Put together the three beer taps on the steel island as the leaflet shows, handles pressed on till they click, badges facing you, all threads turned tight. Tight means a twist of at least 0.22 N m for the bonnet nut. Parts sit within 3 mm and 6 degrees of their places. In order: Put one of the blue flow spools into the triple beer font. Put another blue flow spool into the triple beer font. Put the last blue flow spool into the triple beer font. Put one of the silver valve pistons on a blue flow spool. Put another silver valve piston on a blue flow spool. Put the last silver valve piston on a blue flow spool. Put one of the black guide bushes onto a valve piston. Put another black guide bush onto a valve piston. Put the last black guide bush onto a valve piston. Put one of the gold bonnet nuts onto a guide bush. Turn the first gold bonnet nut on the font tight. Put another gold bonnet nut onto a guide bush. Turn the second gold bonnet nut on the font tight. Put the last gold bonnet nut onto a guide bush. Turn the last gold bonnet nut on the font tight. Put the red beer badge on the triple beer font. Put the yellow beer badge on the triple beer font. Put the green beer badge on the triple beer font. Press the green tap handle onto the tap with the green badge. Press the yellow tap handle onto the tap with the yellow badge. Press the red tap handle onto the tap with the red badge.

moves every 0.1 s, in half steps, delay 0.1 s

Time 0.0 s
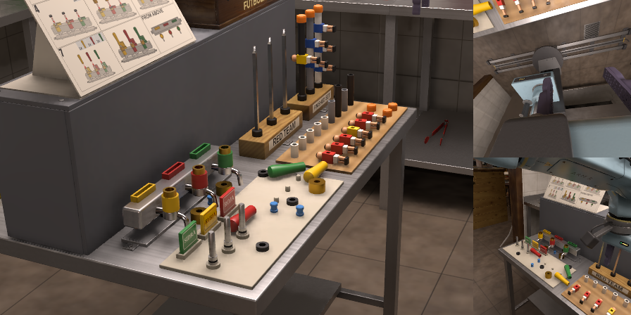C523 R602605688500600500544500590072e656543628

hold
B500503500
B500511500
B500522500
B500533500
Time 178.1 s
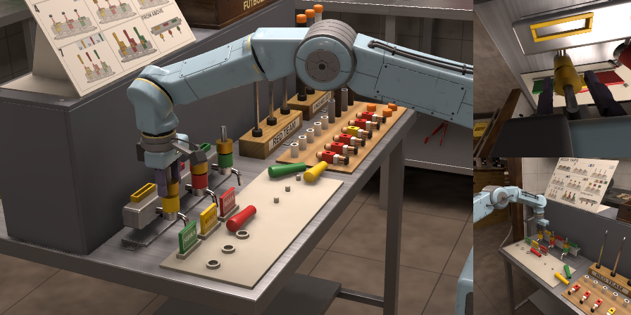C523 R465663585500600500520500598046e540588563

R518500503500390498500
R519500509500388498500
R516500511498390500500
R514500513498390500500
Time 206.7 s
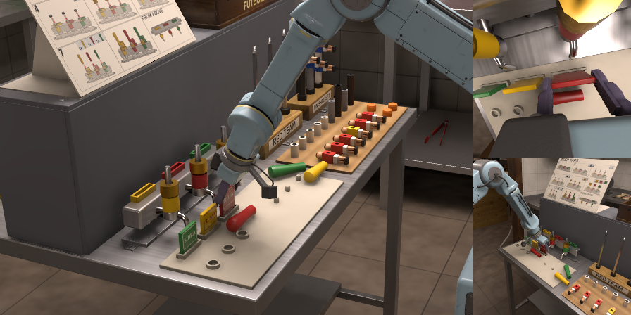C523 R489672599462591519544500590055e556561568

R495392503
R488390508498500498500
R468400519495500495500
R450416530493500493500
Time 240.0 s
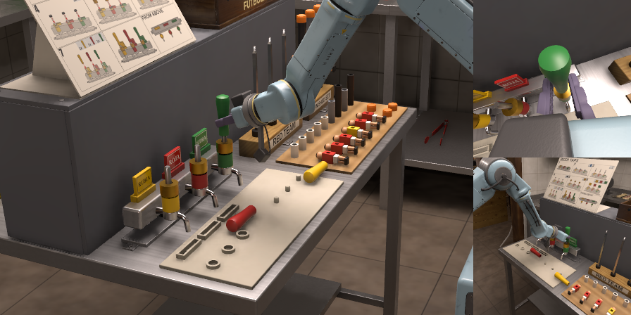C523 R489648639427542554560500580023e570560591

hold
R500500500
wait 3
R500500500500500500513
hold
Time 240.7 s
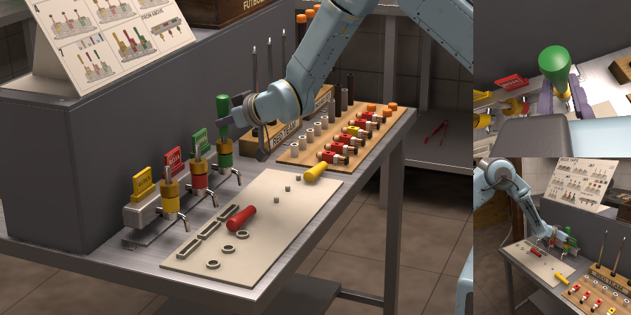C523 R489648639427542554560500580027e570561591

hold
hold
R505496497
R513490486
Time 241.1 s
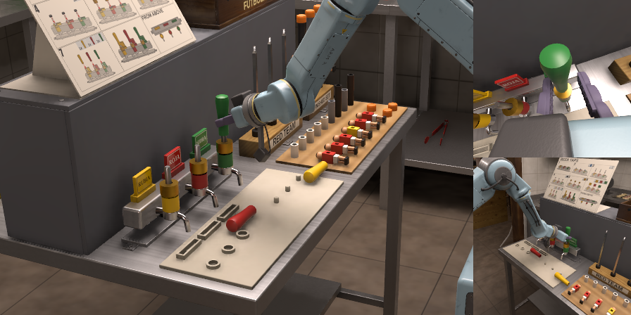C523 R489648639427542554560500580036e570560590

R526488480501496494500
R544496481503488480500
R555510489507480469500
R555524497510472457500
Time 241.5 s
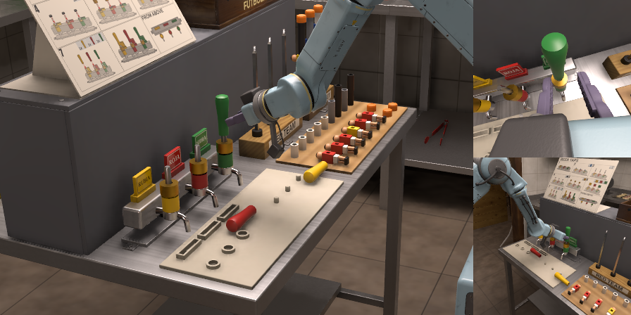C523 R498647635429550550552490585036e575554588

R548532504511468449500
R545534508511466447500
R543532508511466449500
R545532510511466447500
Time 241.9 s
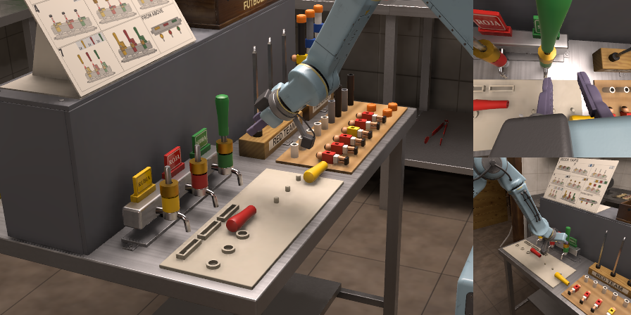C523 R508654636441571538521468592036e577552588

R543530510511468447500
R543528508511468447500
R543528508511468447500
R543526508511468449500
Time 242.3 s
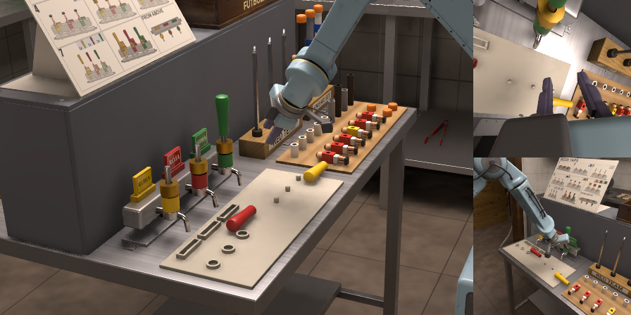C523 R517660638464587533484459590036e575553587

R543526510511468449500
R543526510513468449500
R543526510513468447500
R543526510511468447500
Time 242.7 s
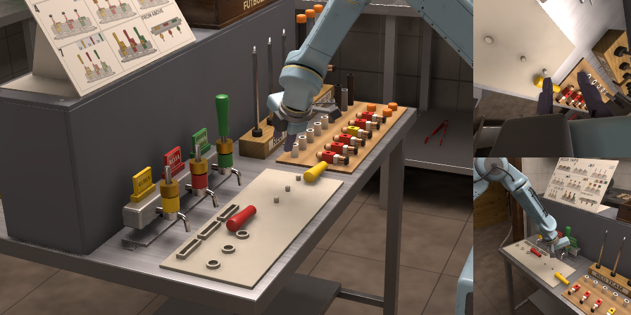C523 R527666640491593536448465577036e569556585

R545524512511468449500
R549526513511466447500
R547524512513468449500
R546526514513470451500
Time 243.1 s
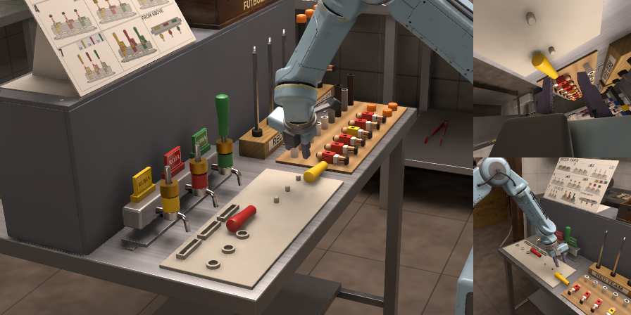C523 R537672643516588544421485559036e561562581

R544528516509474459500
R530528515506484475500
R518522513504492489500
R507512507
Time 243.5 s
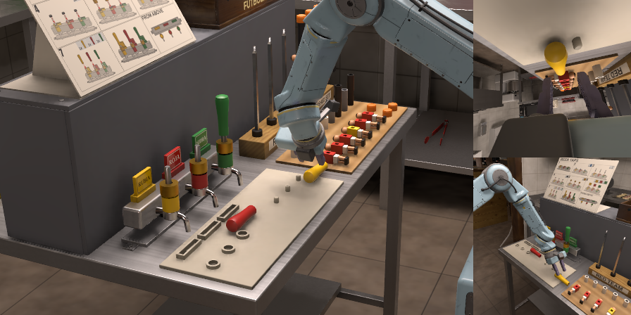C523 R544677646527581552411500547036e555569579

hold
hold
hold
R503510505
R508520512
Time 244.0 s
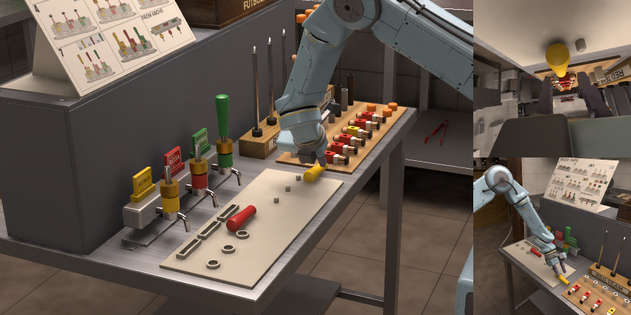C523 R544678646527581552411500546036e555570579

R509526516500502498500
R507524516
R508522514502500500500
R506518511
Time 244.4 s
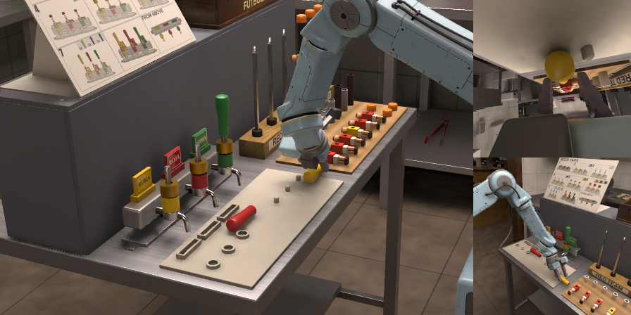C523 R546683649529580552412501547036e553575582

R503510505
hold
hold
hold
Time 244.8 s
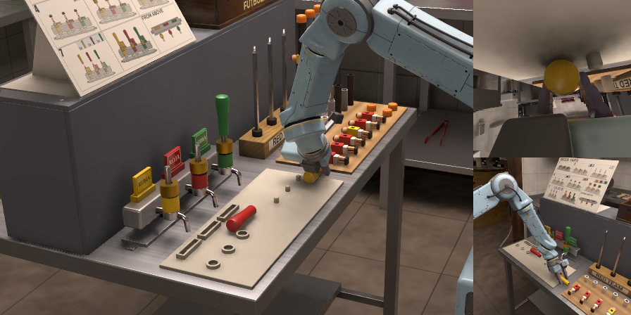C523 R547685650528580553412500547036e553576582

R498500502500500500478
R495500503
hold
hold
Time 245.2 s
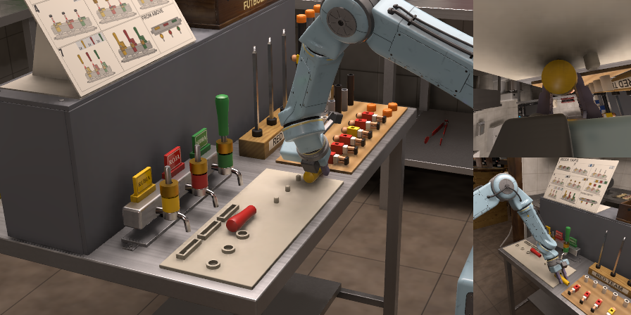C523 R546685651528580553412500547024e553577583

hold
R494484497498502502500
R488468490497504506500
R463460469491512519500
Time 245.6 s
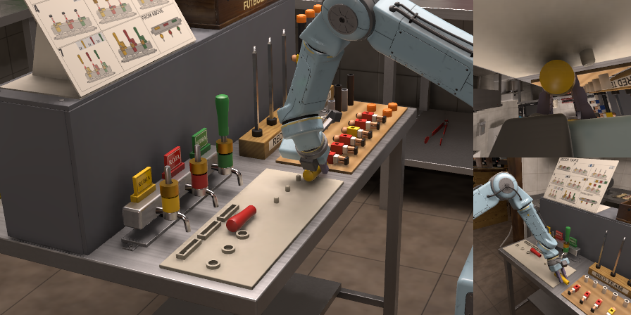C523 R545682650527581551412499548023e555573583

R436460446485520530500
R420458435479524537500
R417456431477526541500
R415456430476530543500
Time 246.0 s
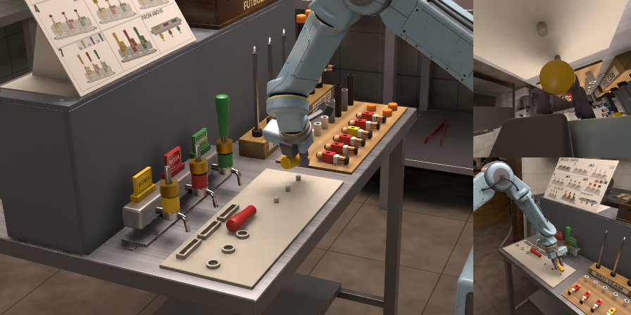C523 R529672637512593536424485563023e563563584

R414456432476530543500
R412456432476530545500
R415454430476530547500
R414454432476530545500
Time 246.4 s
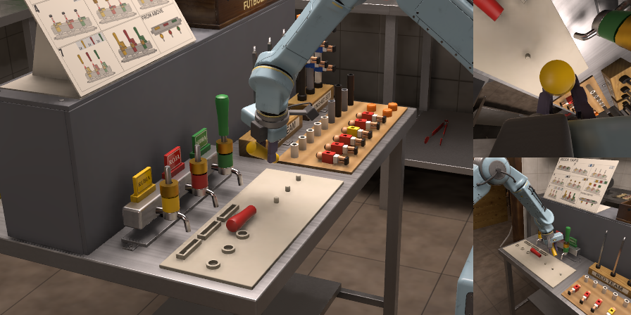C523 R511662622487597519447477582023e569556584

R412452432476530547500
R414452434476530547500
R414452434476530545500
R412452434476530545500
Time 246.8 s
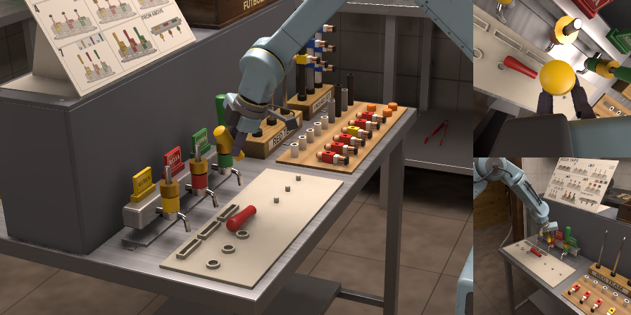C523 R492652608458590509475479595023e572553583

R412450434478528545500
R414448434478528543500
R418452437479526539500
R425464442482524535500
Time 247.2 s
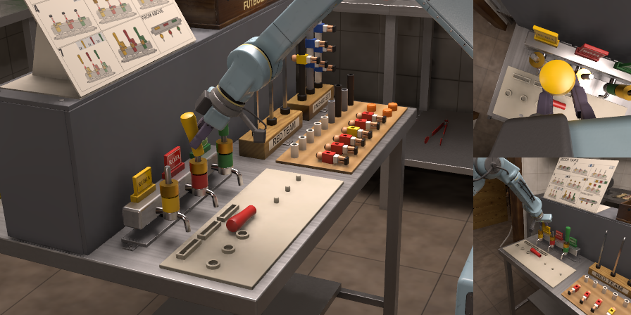C523 R473641594434574507501492600023e570552579

R439482453485520530500
R462504471491512519500
R482522489
R496520497500500502500
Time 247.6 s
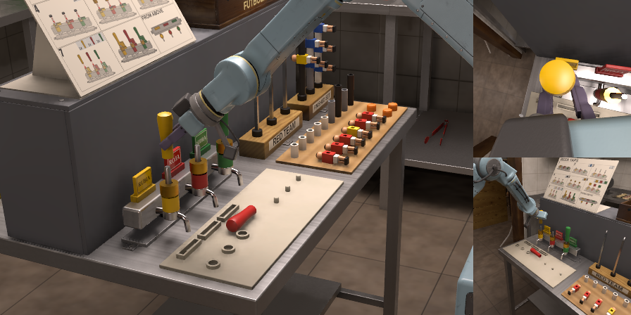C523 R464641587424565508511500599023e565555576

R500508500
hold
hold
hold
R500504502
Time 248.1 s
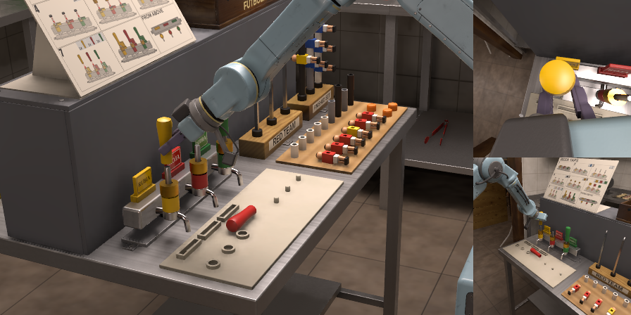C523 R464642587424564508511500599023e565556577

R500510502
R498512502
R500512500
R500512500
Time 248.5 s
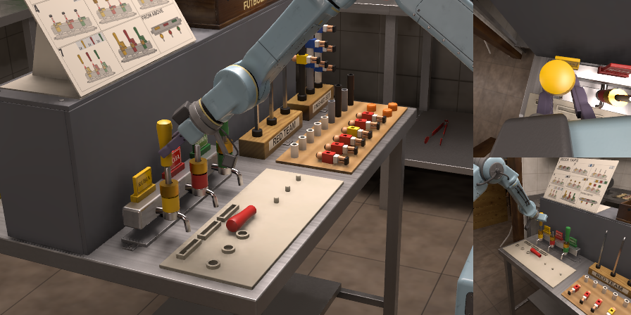C523 R464643587424564508511500599023e564557578

R500512500
R500510500
R500510500
R500512500
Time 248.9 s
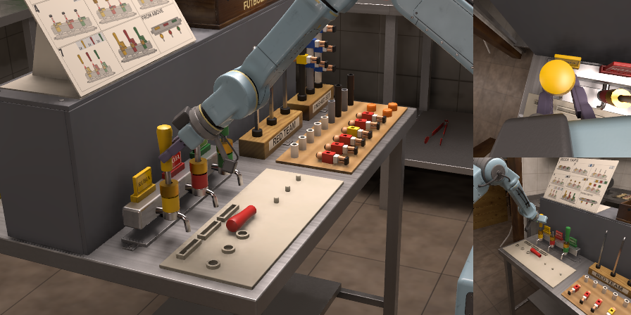C523 R464646587424564508511500599023e563559578

R500512500
R500510500
R500506500
hold
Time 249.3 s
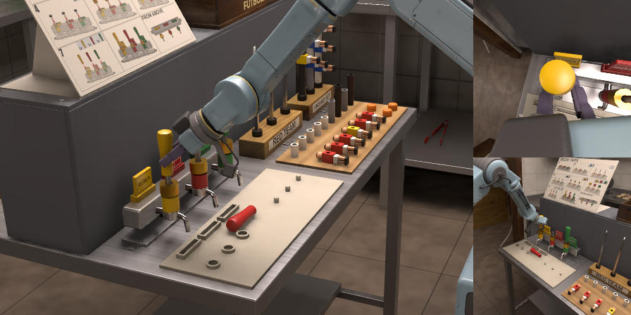C523 R464648587424564508511500599023e562560579

hold
R500510500
R500518500
R500524500
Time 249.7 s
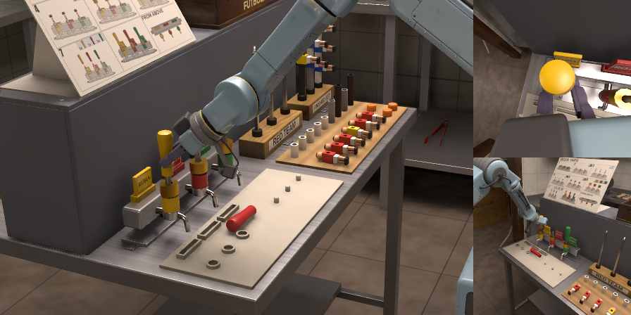C523 R464648587424564509511500599023e562560579

R500530500
R500532500
hold
hold
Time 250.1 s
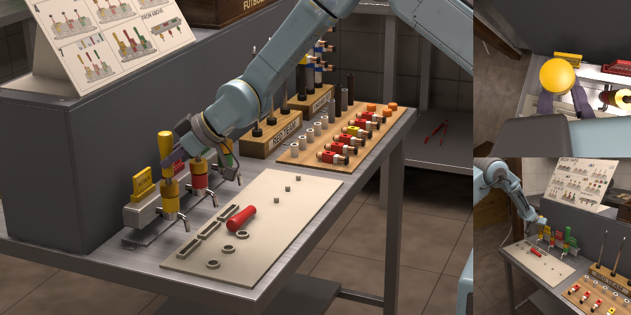C523 R464649587422562509511499599023e562561579

hold
R500522500
R500514500
R500506500
R500500500
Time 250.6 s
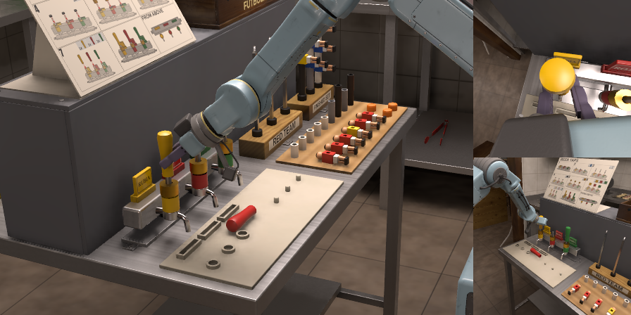C523 R464648587423563509511499599023e562560579

R500498500
hold
hold
R500496500
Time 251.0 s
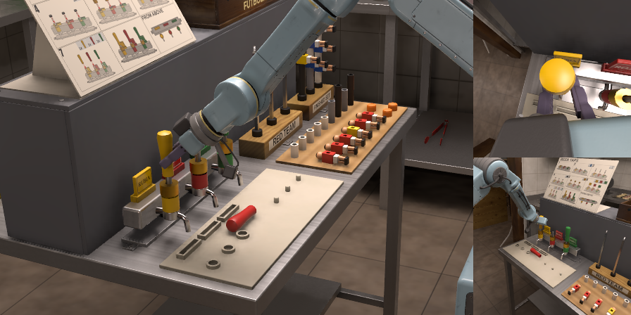C523 R464648587424565508511500599023e562560579

hold
hold
R500500500
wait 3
R502500500500500500512
hold
hold
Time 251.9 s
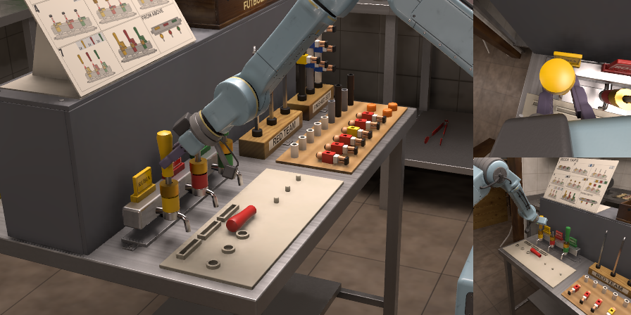C523 R464648587424564508511500599028e562560579

hold
R504496499
R513484496
R527480495503498494500
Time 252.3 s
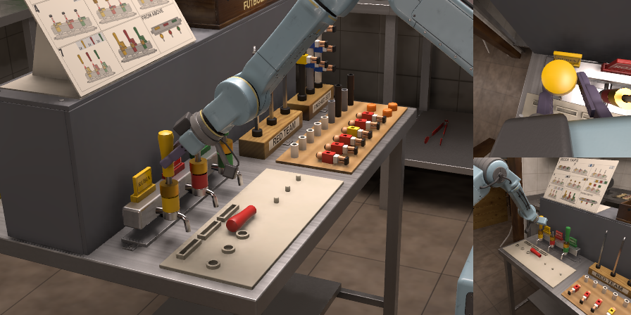C523 R464648587424564508511500599036e563558579

R543492495509488481500
R551510497518478469500
R547528500523472459500
R540538503524470453500
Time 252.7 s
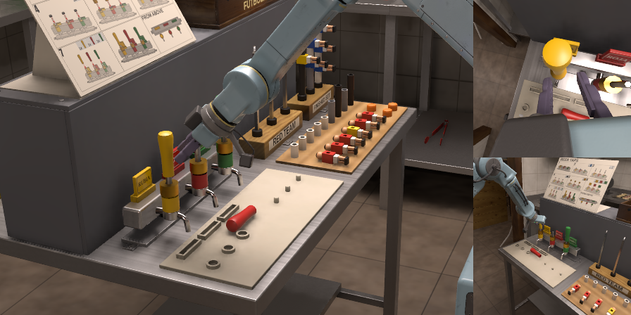C523 R474647586435575507499490600036e565553573

R538542505525468452500
R538540505525468452500
R536538504527468452500
R536536504527468452500
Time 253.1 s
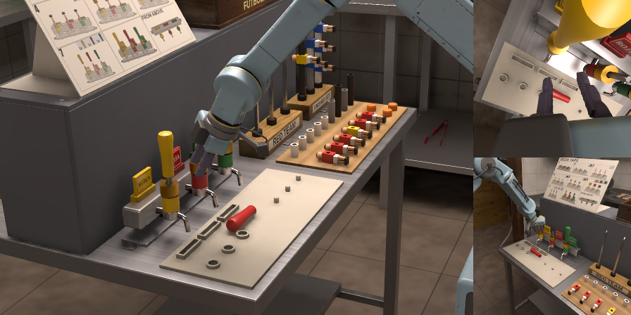C523 R482656587463592510470478593036e559556565

R538536505525468452500
R537534507525468452500
R535534506527468452500
R535534506527468452500
